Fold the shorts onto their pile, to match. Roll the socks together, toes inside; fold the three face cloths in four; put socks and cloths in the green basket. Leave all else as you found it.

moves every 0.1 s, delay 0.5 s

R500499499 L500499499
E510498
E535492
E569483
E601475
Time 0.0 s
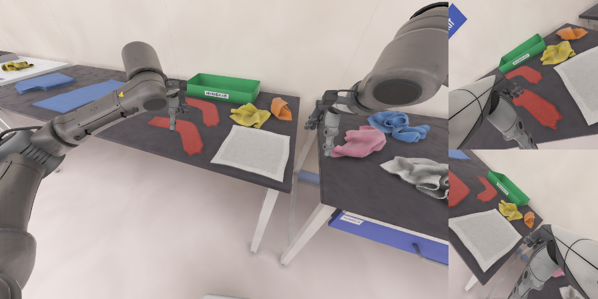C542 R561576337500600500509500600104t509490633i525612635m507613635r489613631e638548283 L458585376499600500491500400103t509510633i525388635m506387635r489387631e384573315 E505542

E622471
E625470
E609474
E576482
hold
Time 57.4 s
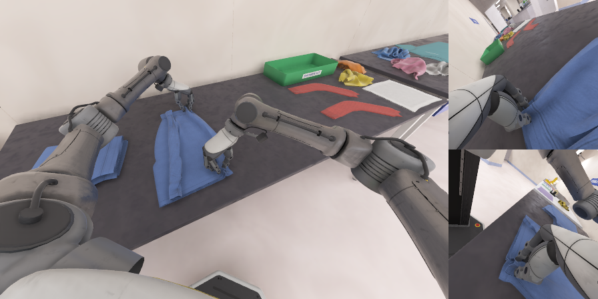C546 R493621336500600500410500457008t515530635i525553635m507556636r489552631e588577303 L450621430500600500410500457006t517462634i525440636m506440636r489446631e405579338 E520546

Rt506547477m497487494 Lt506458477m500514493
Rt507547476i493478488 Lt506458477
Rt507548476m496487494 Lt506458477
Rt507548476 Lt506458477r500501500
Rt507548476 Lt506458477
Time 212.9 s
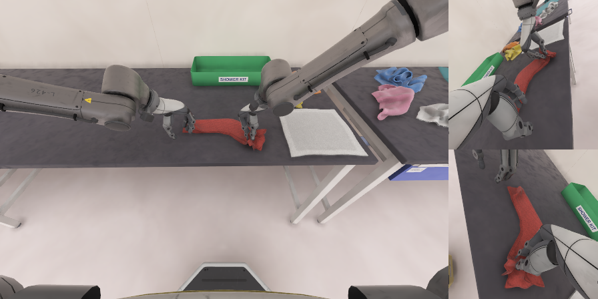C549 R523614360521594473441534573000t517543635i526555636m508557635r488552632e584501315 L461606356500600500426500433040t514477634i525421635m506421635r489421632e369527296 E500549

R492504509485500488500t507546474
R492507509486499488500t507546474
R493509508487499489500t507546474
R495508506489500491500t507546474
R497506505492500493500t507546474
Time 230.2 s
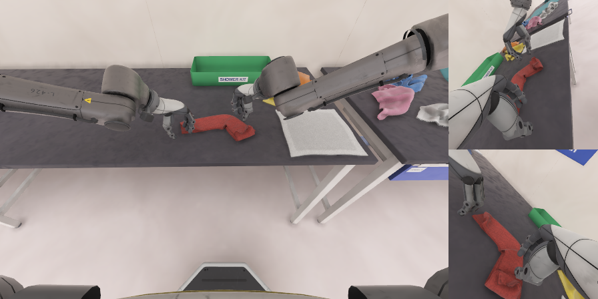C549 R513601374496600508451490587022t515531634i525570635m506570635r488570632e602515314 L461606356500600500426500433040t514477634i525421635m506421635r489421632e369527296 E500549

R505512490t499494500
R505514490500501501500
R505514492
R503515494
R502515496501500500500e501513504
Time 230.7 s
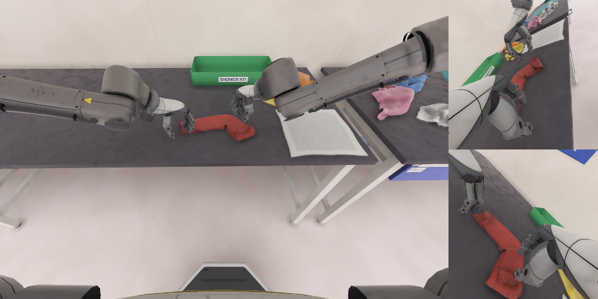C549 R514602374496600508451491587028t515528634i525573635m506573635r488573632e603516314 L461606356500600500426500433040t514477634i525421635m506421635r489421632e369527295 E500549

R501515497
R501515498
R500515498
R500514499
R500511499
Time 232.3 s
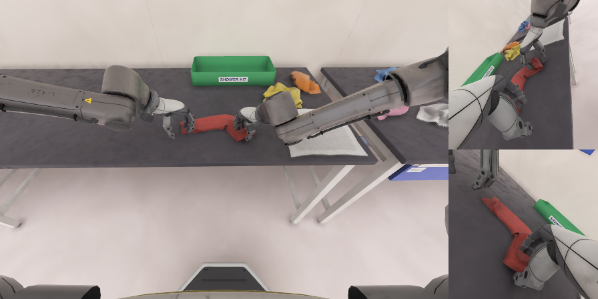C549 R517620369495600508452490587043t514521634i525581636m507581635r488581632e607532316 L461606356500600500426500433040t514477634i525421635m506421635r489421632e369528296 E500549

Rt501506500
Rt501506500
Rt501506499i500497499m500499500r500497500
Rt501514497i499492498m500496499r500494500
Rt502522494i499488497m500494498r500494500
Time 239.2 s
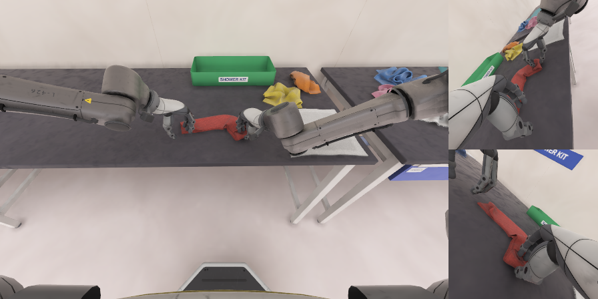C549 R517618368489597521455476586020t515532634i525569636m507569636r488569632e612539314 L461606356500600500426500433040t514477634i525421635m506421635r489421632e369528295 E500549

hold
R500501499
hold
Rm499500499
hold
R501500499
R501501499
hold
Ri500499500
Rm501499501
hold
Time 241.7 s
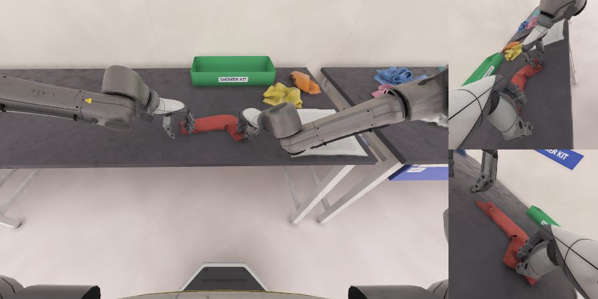C549 R517619369489597522456476586005t516538635i526560637m507560636r488561632e612540315 L461606356500600500426500433040t514477634i525421635m506421635r489421632e369528296 E500549

Rt506544478i494478489m498488493
Rt507548475i493477488m499487493
Rt507546475
Rt506544475
Rt506544475i492475487
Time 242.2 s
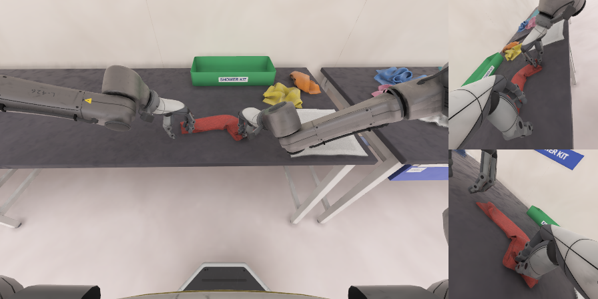C549 R516619370489597521456476586000t516538635i525553635m507555636r488552631e611540315 L461606356500600500426500433040t514477634i525421635m506421635r489421632e369528296 E500549

Rt506544475
Rt506544475
R500499499t506544475
R501495499496500498500t506544475
R501491499492500496500t506544475
R500486499487500494500t506544475
R499484500484500492500t506544475
R498485501483500491500t506543475
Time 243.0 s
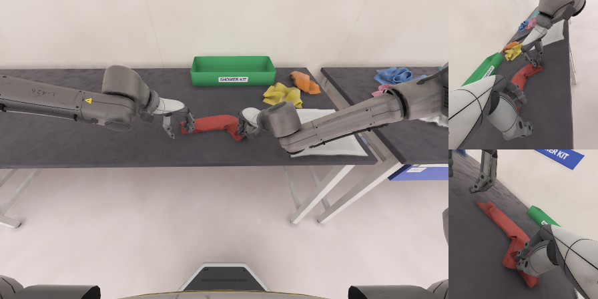C549 R516619370489597521455476586000t517542635i526554636m503551634r488550630e611540315 L461606356500600500426500433040t514477634i525421635m506421635r489421632e369528296 E500549

R498489503483500491500t506543475e451445504
R498491505483500491500t506543475e445452504
R498491507483500490500t506543475e450469505
R497494507482500490500t506543475e458489509
R496497506482500490500t506543475e465505513
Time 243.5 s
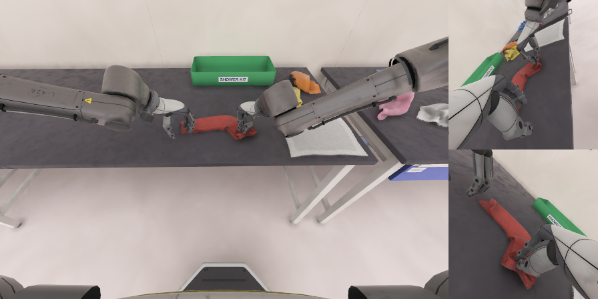C549 R517615369497600505454495589000t517543635i526555636m503550634r488550630e604524316 L461606356500600500426500433040t514477634i525421635m506421635r489421632e369528295 E500549

R495499506482500490500t506543475
R496501506482500490500t506543475
R495502507482500491500t506543475
R495504508482500491500t506542475
R495506510482500490500t506542475
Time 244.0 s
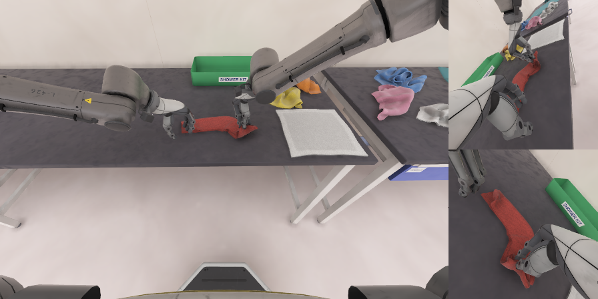C549 R516610371515595471456532584000t517543635i526555636m503550633r488550630e582505318 L461606356500600500426500433040t514477634i525421635m506421635r489421632e369528296 E500549

R495507511483500490500t506542475
R495508511484500491500t506542475
R495507510486500492500t506542476
R497506507489500494500t506542476
R498505504492500496500t506542476
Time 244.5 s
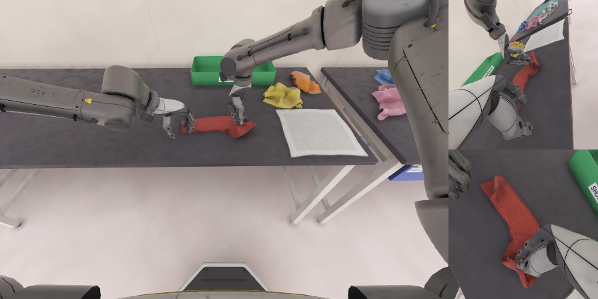C549 R514611375529577443464564568000t517544634i526555636m503550633r488550630e566517326 L461606355500600500426500433040t514477634i525421635m506421635r489421632e369528295 E500549

Rt506542476
Rt506542476
Rt506541476
R502499497500500499500t506541476
Rt506541476
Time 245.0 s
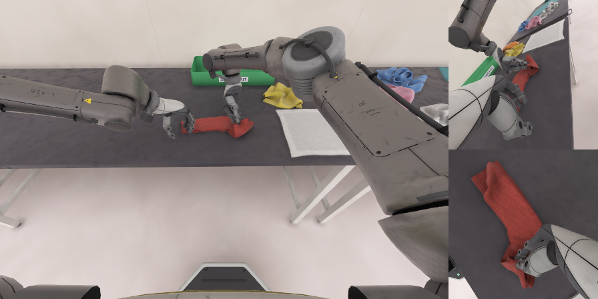C549 R512614379538557427473582550000t518544634i526556636m503550633r488550630e543539330 L461606355500600500426500433040t514477634i525421635m506421635r489421632e370528295 E500549

Rt506541476
Rt506541476
Rt506541476
R502499497t506541476
R502499496t506541476
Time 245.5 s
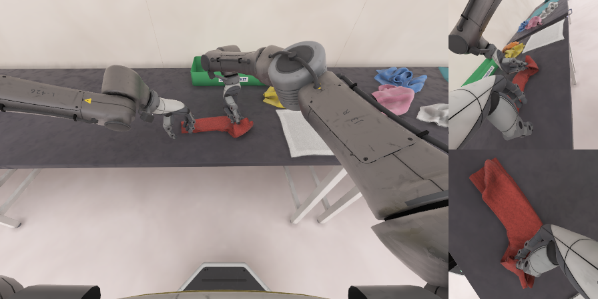C549 R511614380539553425475585547000t518544634i527556636m503550633r488550630e537545330 L461606355500600500426500433040t514477634i525421635m506421635r489421632e369528295 E500549

Rt506541476
Rt506541476
Rt506541476
Rt506541476
Rt506541476
Rt506541476
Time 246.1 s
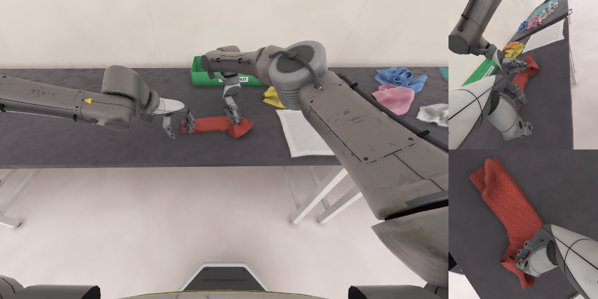C549 R511614379539553425475585547000t518544634i527556636m503550633r488550630e537545330 L461606355500600500426500433040t514477634i525421635m506421635r489421632e369528295 E500549

Rt506541476
Rt506541476
Rt506541476
Rt506541476
Rt506541476
Rt506541476
Rt506541476
Rt506541476
Rt506541476
Rt506541476
Rt506542476
Rt506542476
Rt506541476
Rt506541476
Rt506541476
Rt506541476
Rt506541476
Rt506541476
Rt506541476
Rt506541476
Rt506541476
Rt506541476
Rt506541476
Rt506541476
Rt506541476
Rt506541476
R501499499503500501500t506541476
R500500501505500502500t506541476
R500501502506500503500t506541476
R499501502506500504500t506541476
R499501503506500504500t506541476e506492499
R499501503506500503500t506542476
Rt506542476
R500499499502501501500t506541476
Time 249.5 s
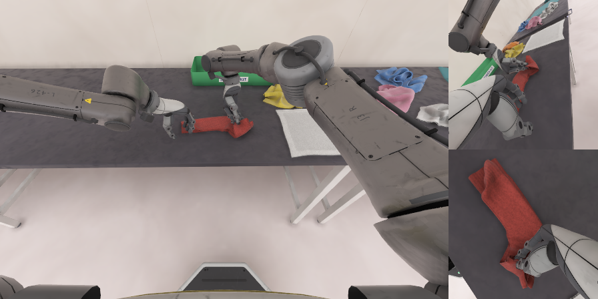C549 R511615380538556426475583550000t518544634i527556636m503550633r488550630e540542330 L461606355500600500426500433040t514477634i525421635m506421635r489421632e369528295 E500549

Rt506541476
Rt506541476
Rt506541476
R501499498501499501500t504535481i493478489m502494496r500504501
R501499498502499501500t501514493i497494497m503505500r500512502
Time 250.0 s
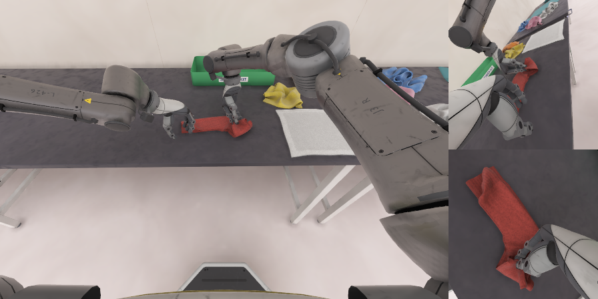C549 R510616382536564432470577557000t518545634i527556636m503550633r488550630e544537330 L461606355500600500426500433040t514477634i525421635m506421635r489421632e369528295 E500549

R501498498503500502500t499493499i498508499m503515502r500516501
R501498499503500502500t498487500i499514500m502512501r500512501
R501497499503500502500t497484501i498513499m502517502r500510500
R501497499504500502500t498490501i500508499m501509501
R500497501505500502500t499497501i500501500m501505501
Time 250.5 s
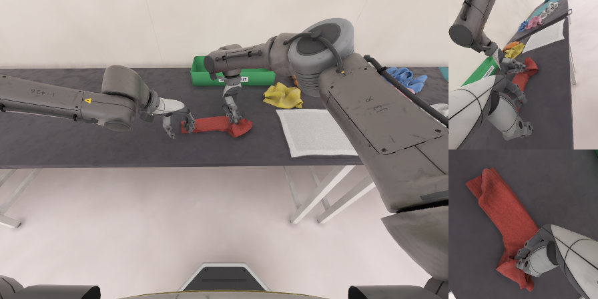C549 R510616382535566433470576558000t518545634i527556636m503550633r488551630e545537330 L461606355500600500426500433040t514477634i525421635m506421635r489421632e369528295 E500549

R499497504506500503500t500501500i500498500
R497497506506500504500m500499500
R497496506506500504500
R497496506507500503500
R497496506507500503500
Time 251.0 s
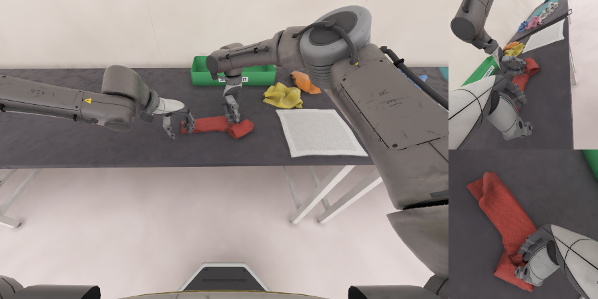C549 R510615382533570437467571562023t515531634i525571635m507570635r488569632e549533330 L461606355500600500426500433040t514477634i525421635m506421635r489421632e369528295 E500549

R498492504509500505500
R501486501513500507500
R502481498515501508500e524467490
R502480496515500508500
R503484494515499508500
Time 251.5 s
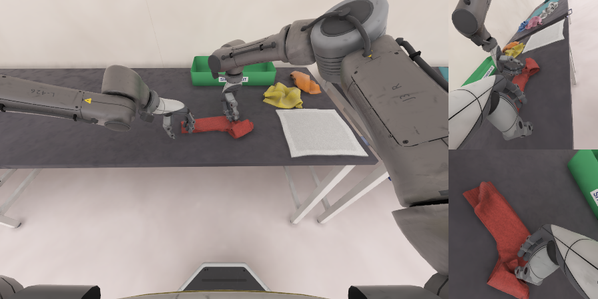C549 R508614387529579445464562570020t516532634i525569635m507569635r488569632e553529330 L461606355500600500426500433040t514477634i525421635m506421635r489421632e369528295 E500549

R506491490514498508500
R509495486513497508500
R509496485513496508500e522481487
R509496484513496508500e531493490
R508497483513496508500e543508493
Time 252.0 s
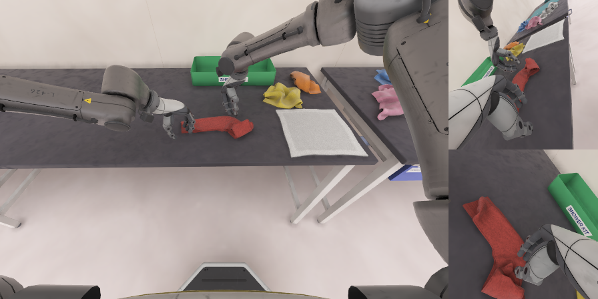C549 R507608388518592466457539582020t516532634i525569635m507569635r488569632e563515326 L461606355500600500426500433040t514477634i525421635m506421635r489421632e369528295 E500549

R508498484512496509500
R508498485512496509500
R509498486513496509500
R509497486513497509500
R507497491509498507500
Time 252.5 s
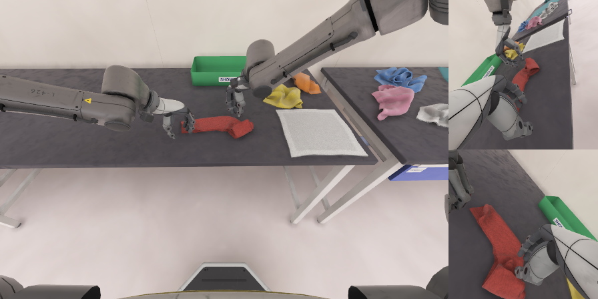C549 R510605382507599490448512585020t516532634i525569635m507569635r488569632e576503318 L461606356500600500426500433040t514477634i525421635m506421635r489421632e369528295 E500549

R504498497504499504500
hold
hold
hold
hold
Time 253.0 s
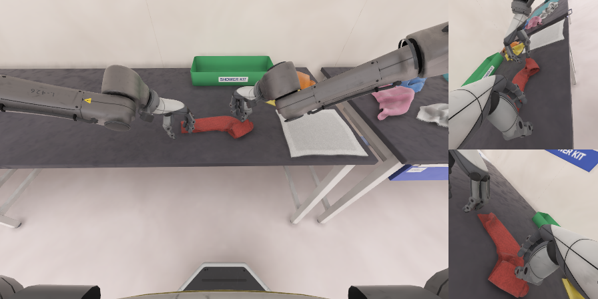C549 R512604376493599510443488581020t516532634i525569635m507569635r488569632e603519314 L461606356500600500426500433040t514477634i525421635m506421635r489421632e369528295 E500549

hold
R500499501
hold
hold
hold
R503503495502500500500t500497500i500503500m500502500r500503500
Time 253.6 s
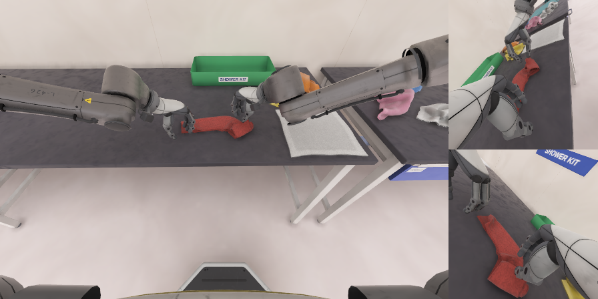C549 R513604376490599514443483580020t516532634i525569635m507569635r488569632e607523313 L461606356500600500426500433040t514477634i525421635m506421635r489421632e369528295 E500549

R505507491503500501500m500503500
R507511488503499502500
R507514487503499502500
R505517490503499502500e512523498
R503518494503500502500
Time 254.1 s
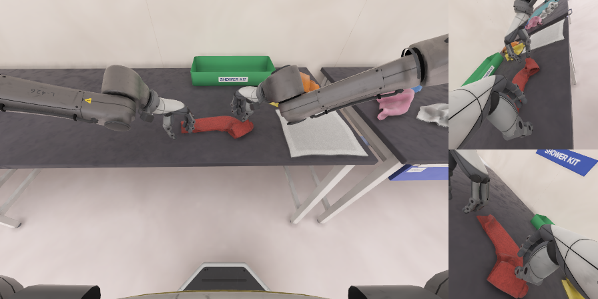C549 R513604376490598514443483580020t516532634i525569635m507569635r488569632e607523314 L461606356500600500426500433040t514477634i525421635m506421635r489421632e369528295 E500549

R501517497
R500516498
R500512499
R500509499
R500504499
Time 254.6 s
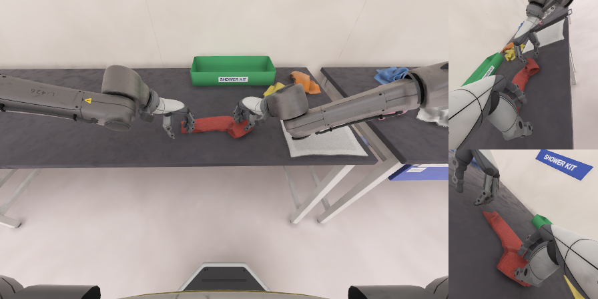C549 R516611371487597519442477578026t515530634i525572635m507572635r488572632e613533312 L461606356500600500426500433040t514477634i525421635m506421635r489421632e369528295 E500549

hold
hold
hold
R500501500
R500502500
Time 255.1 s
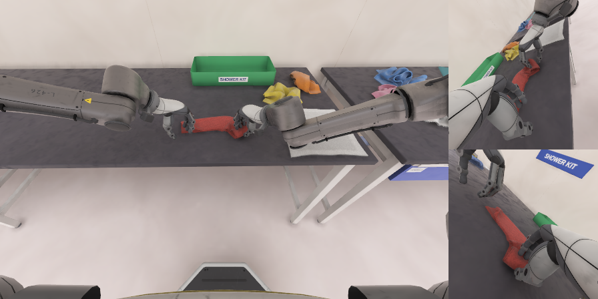C549 R516618371486597520443476578026t515530634i525572636m507572635r488572632e615541313 L461606356500600500426500433040t514477634i525421635m506421635r489421632e369528295 E500549

R500503499
R501502499
R501502499
R500503499
R500503499
R500503499m499500500
Rt500499501
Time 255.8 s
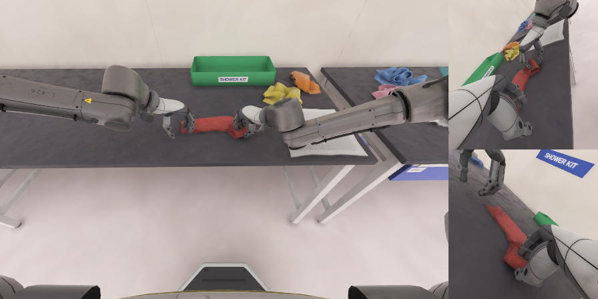C549 R516619371486597520443476578026t515530634i525572635m507572635r488572632e614542313 L461606356500600500426500433040t514477634i525421635m506421635r489421632e369528295 E500549

hold
Ri501499500m500499500
hold
Rt500498501
hold
Rt500500501i499498500m500498500r500497500
R500502500t501504500i499494500m500495500r500494500
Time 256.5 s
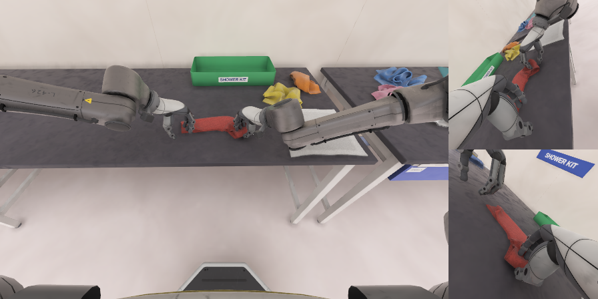C549 R516619371486597520443476578025t515531634i525572635m506572635r488572632e614543313 L461606356500600500426500433040t514477634i525421635m506421635r489421632e369528296 E500549

R499502501t501506500
R498502502t501506500i500494500m500495500r500494500
Rt501505500i500494500m500495500r500494500
R499501500t501505500i500494500m500495500r500494500
R499501501t501506500i500493500m500495500r500494499
R499501501t501507499i500492499m500494499r500493499
R499502501t501508499i500492499m500494500r500494500
